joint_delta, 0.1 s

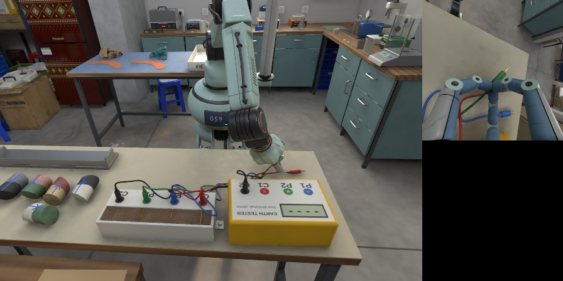R joints -8 48 81 29 72 -85, 452 184 34, -45 42 -79, 31 90 30, 1, tips 0 -9 133, 6 4 131, -8 6 134. Torso joints 281. Base. Camera 1052 30 516, -83 -6 -56, -6 100 -3

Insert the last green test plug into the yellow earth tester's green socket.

R500488501498511506499t500503498i498499499m504496497 B500500500
